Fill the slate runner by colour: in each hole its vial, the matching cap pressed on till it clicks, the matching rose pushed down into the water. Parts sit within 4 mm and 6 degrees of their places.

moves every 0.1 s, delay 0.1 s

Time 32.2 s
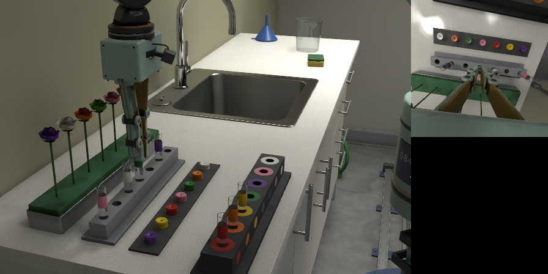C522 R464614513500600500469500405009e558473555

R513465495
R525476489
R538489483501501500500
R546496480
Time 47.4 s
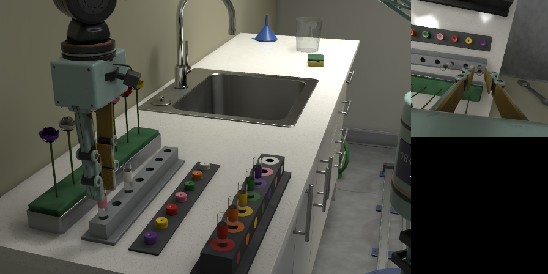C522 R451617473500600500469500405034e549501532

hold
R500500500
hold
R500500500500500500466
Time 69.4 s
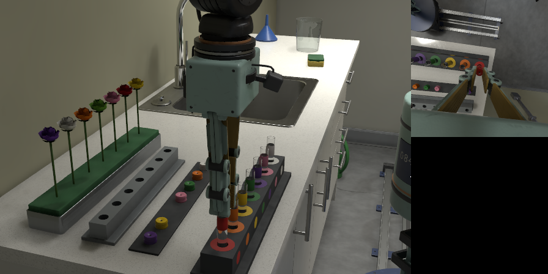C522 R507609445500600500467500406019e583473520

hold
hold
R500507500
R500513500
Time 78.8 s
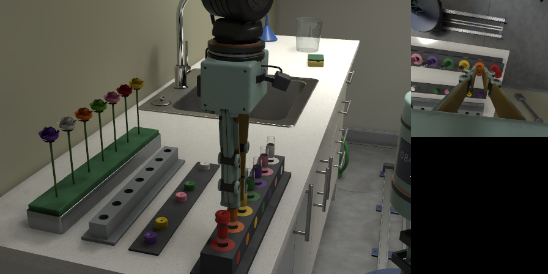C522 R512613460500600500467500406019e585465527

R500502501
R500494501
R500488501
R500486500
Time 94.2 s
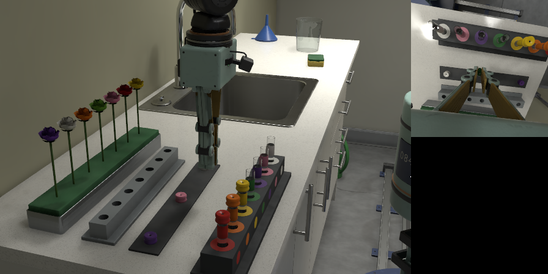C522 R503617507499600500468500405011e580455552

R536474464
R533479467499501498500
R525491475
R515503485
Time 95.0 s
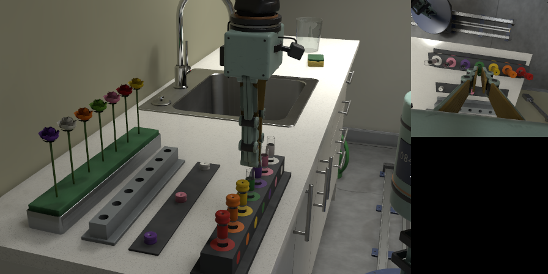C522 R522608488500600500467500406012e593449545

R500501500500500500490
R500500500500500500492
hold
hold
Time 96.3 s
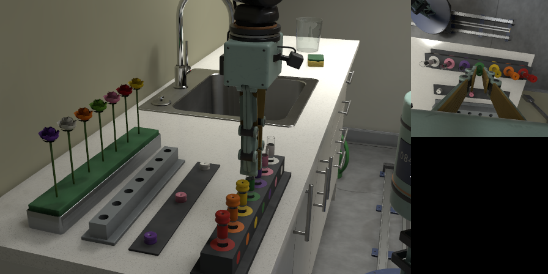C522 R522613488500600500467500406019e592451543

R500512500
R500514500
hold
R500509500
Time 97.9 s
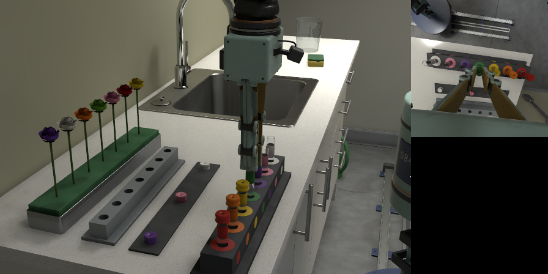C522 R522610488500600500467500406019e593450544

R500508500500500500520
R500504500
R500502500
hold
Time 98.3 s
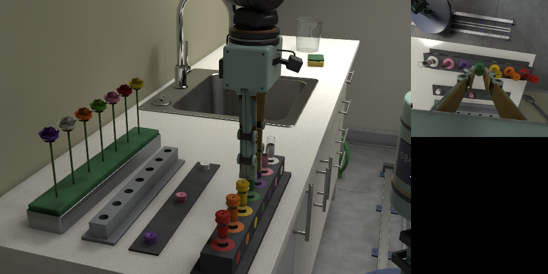C522 R522614488501600500467500406033e591451543

hold
hold
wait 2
R500490500
R499479500
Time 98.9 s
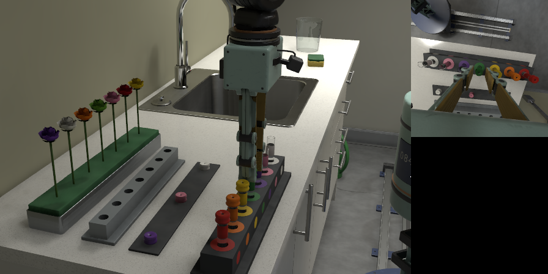C522 R522614488500600500467500406040e591451543

R495469498
R488470495
R474484488500499500500
R463501483
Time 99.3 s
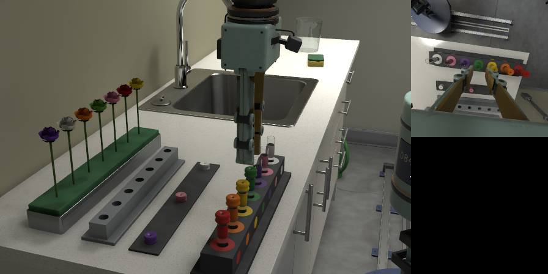C522 R519603487500600500467500406040e594448546

R456518479
R455524479
R455528479
R454530479
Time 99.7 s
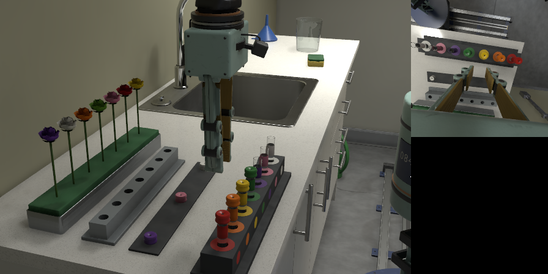C522 R503606479501600500467501405040e582459539

R455531479499499502500
R457531480
R461530482499499502500
R466528484
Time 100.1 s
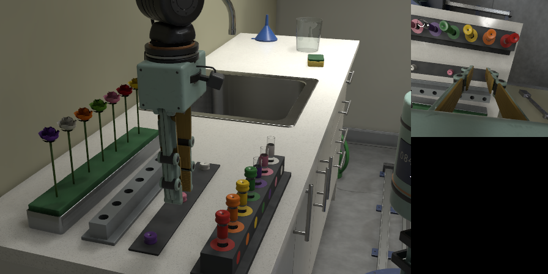C522 R485618471502600501468502405040e568478531

R476522489
R486516493
R494510497
R498507499
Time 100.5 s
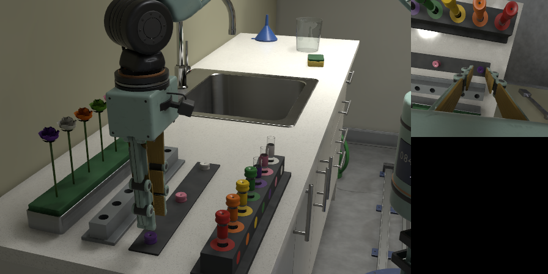C522 R475627466502600501469502405040e559490527

R500504500
R500501500
hold
hold
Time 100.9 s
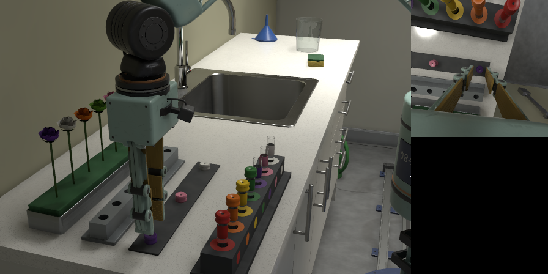C522 R474629466500600500469500405040e559491527

hold
R500509500
R500516500
R500518500
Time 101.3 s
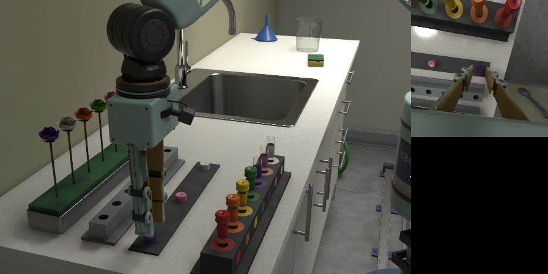C522 R474631466500600500469500405040e559491527

R500512500
R500507500
R500505500
hold
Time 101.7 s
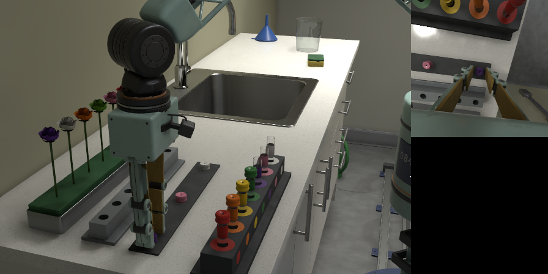C522 R474636466500600500469500405040e558494526

R500501500500500500469
hold
hold
hold
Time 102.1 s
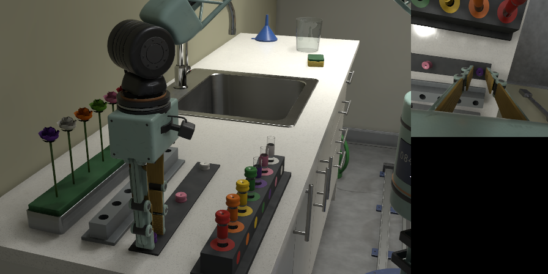C522 R474637466500600500469500405034e558494526

hold
hold
hold
hold
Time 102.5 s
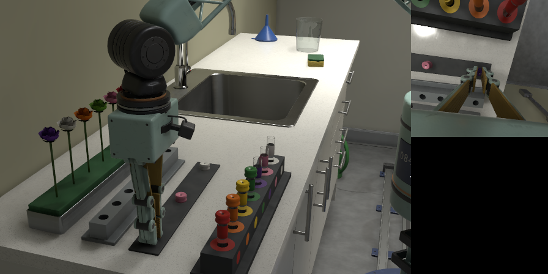C522 R474637466500600500469500405013e558494526

R501491500
R504481502500500500494
R515473510
R527473519
R537473526
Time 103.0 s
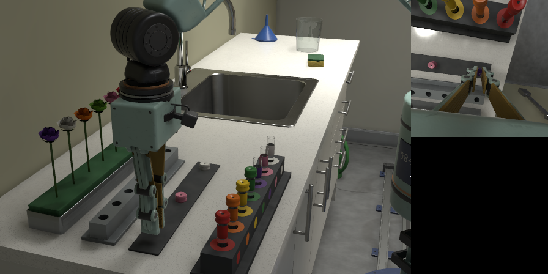C522 R476630468500600500469500405013e561488528

R541473528
R542474529501501499500
R543474530
R543474530501501498504
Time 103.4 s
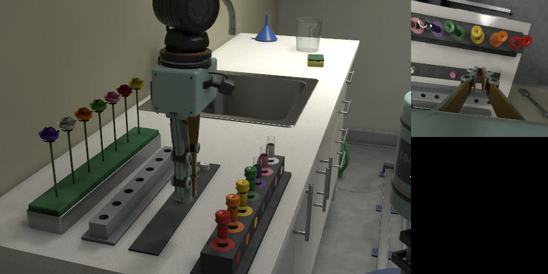C522 R492620479498600499468498405011e573468536

R543475530
R543475530
R542477529
R541484528
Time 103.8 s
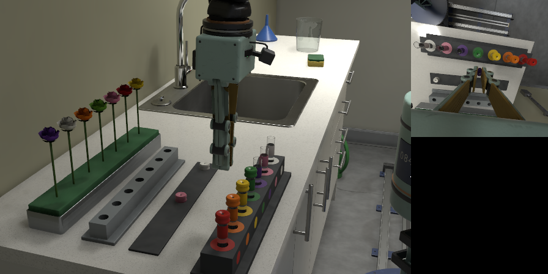C522 R510609491498600498467497406012e588452547

R537493525
R526503518
R514510510
R505511503
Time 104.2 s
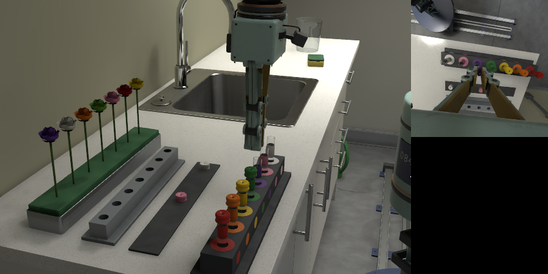C522 R525605501498600498467498406012e598442554

R501508500
R500504500
hold
R500501500500501500490
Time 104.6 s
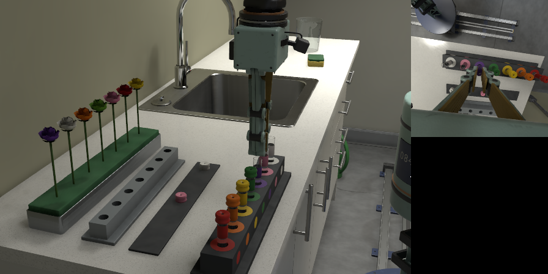C522 R526609502500600500467500405014e597444553

R500500500500501500492
R500500500500500500500
R500500500
hold
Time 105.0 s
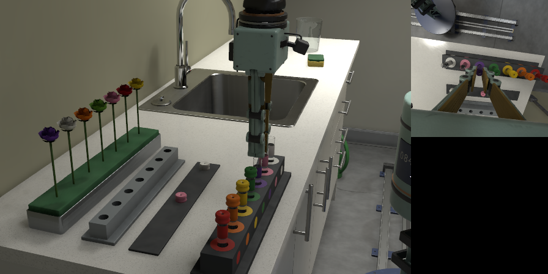C522 R526609502500600500467500406018e597444553

hold
hold
R500502499
R499505499
R499507499
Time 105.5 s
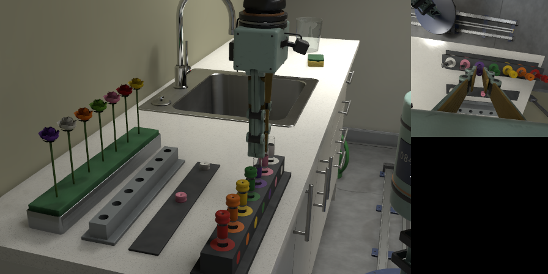C522 R526609502500600500467500406019e596444552

R500508500
R501509500
R500511500
R500511500
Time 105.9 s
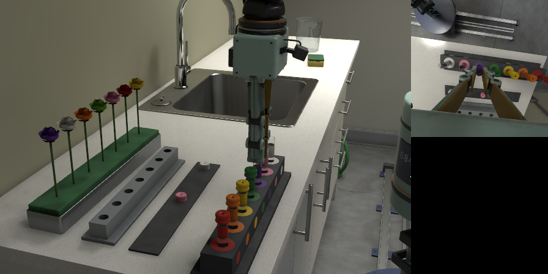C522 R526612502500600500467500406019e595445551

R500512500
R500514500
hold
R500508500
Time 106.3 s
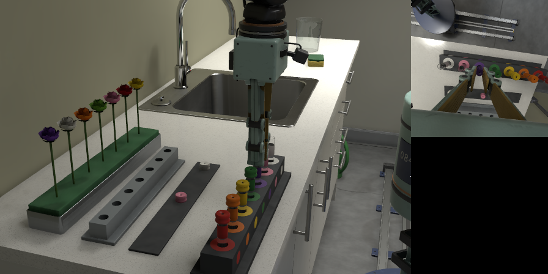C522 R526613502500600500467500406020e594446551

R500500500
R500493500
R500486500
R500486500
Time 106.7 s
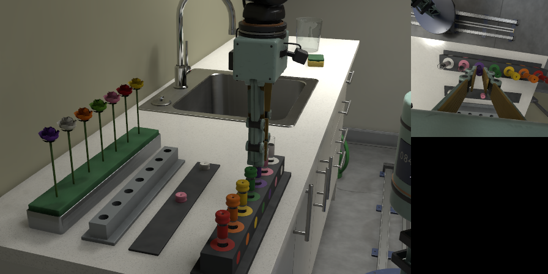C522 R526613502500600500467500406019e595445551

R500492500
R500497500
hold
hold
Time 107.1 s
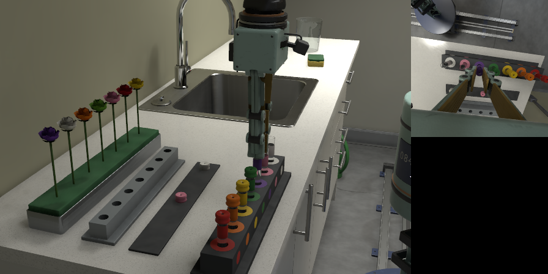C522 R526609502500600500467500406019e597444552

hold
R500506500
R500512500
R499514500
R500509500500500500520
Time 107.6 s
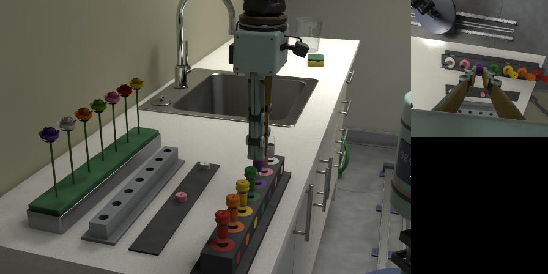C522 R526611502500600500467500406019e595445552

R500504500
hold
hold
hold
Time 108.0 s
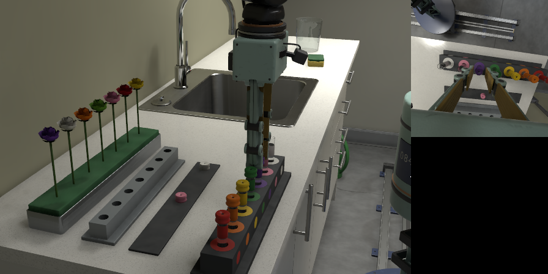C522 R526614502500600500467500406039e594446551

hold
R500490500
R499480500
R495474501
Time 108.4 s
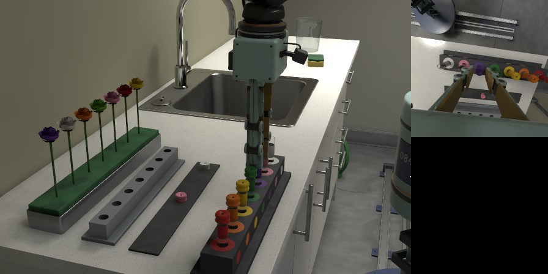C522 R526613502500600500467500406040e595445551

R487480501
R473494502
R461509503
R453523504500499500500
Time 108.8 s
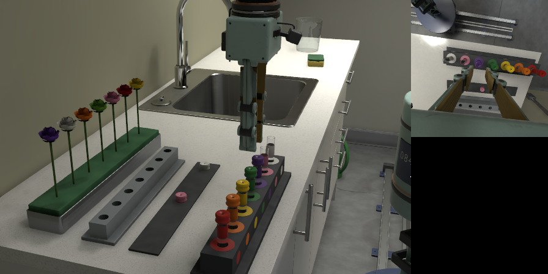C522 R521604502500600500467500406040e595444554

R453529504
R454532504500499501500
R455532504
R460531504
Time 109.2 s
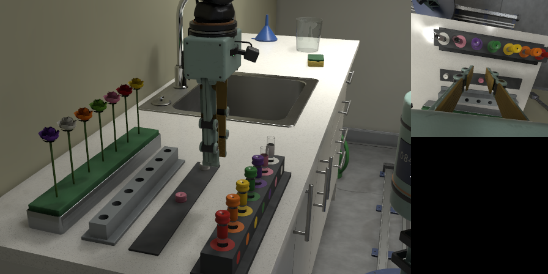C522 R502615504502600500468501405040e579456551

R467528503
R477522502
R486515501
R495509500
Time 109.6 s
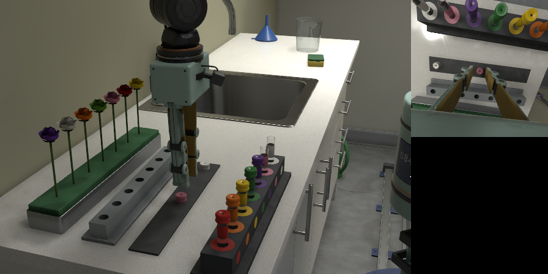C522 R488626505502600500468501405040e567467549

R498506500
hold
R500502500
hold
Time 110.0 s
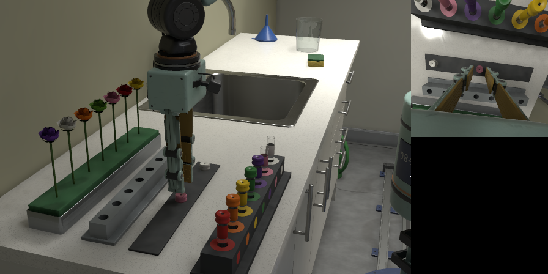C522 R487629505501600500468500405040e566469549

hold
hold
hold
hold
R500508500
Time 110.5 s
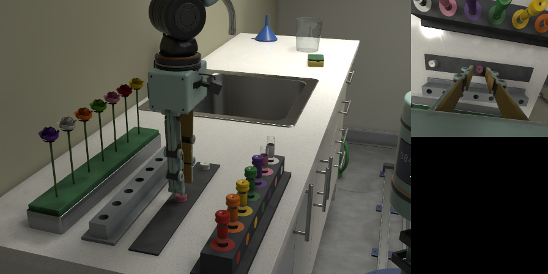C522 R487629505500600500468500405040e566468549

R500516500
R500518500
R500513500
R500506500
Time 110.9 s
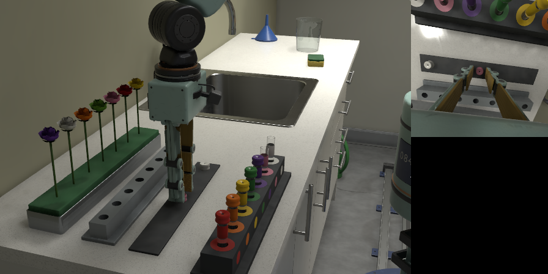C522 R487635505500600500468500405040e564471547

R500504500
hold
R500501500500499500469
hold
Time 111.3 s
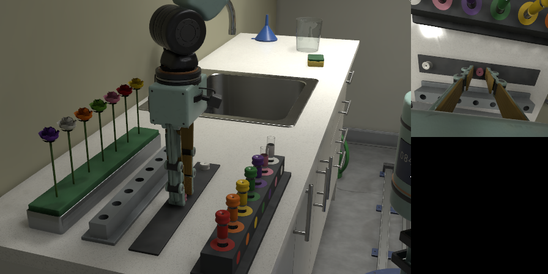C522 R487636505500600500468500405040e563472547

R500500500
hold
hold
hold
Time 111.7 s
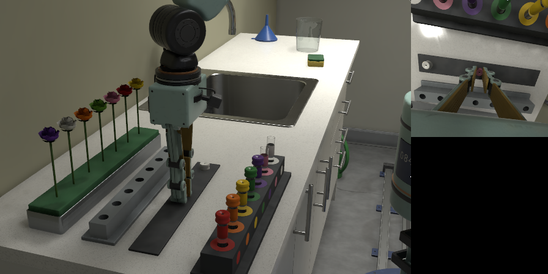C522 R487636505500600500469500405015e563472547

hold
hold
R501489500500500500494
R506478501
R520467505
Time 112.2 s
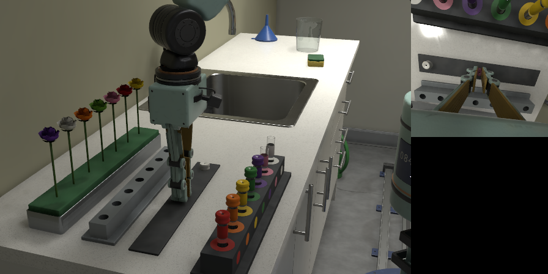C522 R487635505500600500469500405013e564471547

R534466508500501500500
R545466511
R549469512
R551473513
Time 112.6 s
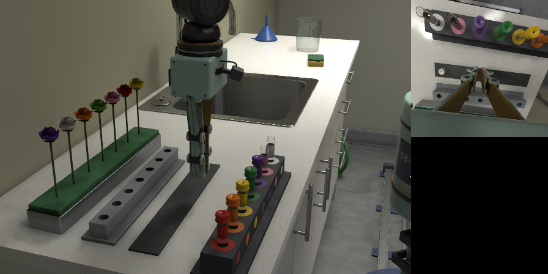C522 R499622508499600499468499405011e576458552

R552474513501501498504
R551476512
R547479512501501497500
R536487509
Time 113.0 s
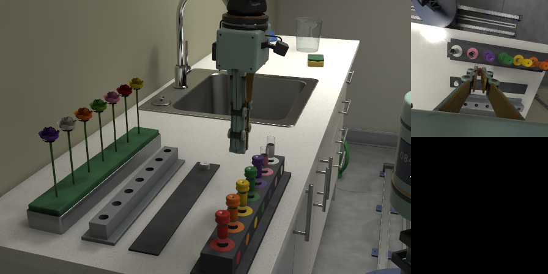C522 R520611513498600499467498405011e594443558

R524495506
R512502503
R504505501
R500504500
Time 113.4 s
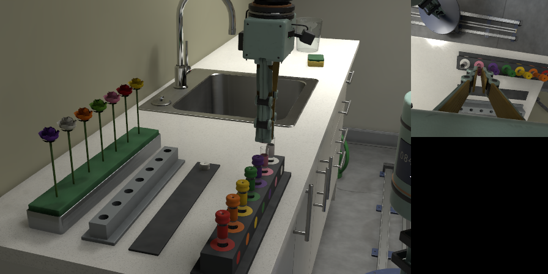C522 R532607516499600500467499406012e601438561

R499503500
R500501500500500500490
R500501500500500501493
hold
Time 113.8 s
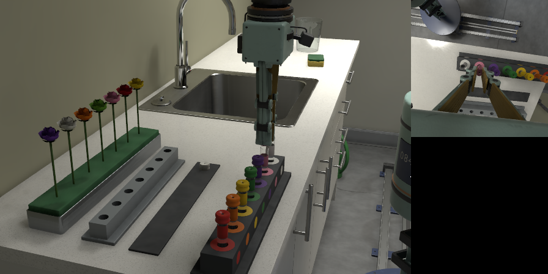C522 R531609516500600500467500406016e600439560

R500499500500500500500
hold
hold
hold
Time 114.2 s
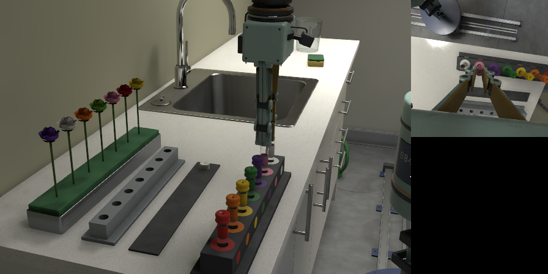C522 R531609516500600500467500406018e600439560

R500503500
R500506500
R500508500
R500508500
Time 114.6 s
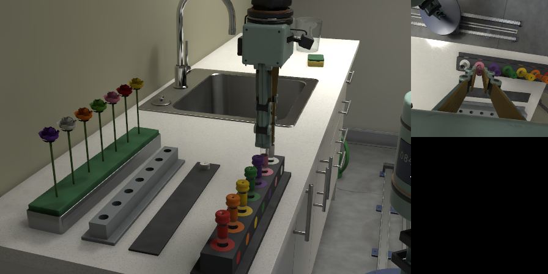C522 R531610516500600500467500406019e600439560

R500509500
R500511500
R500511500
R500512500
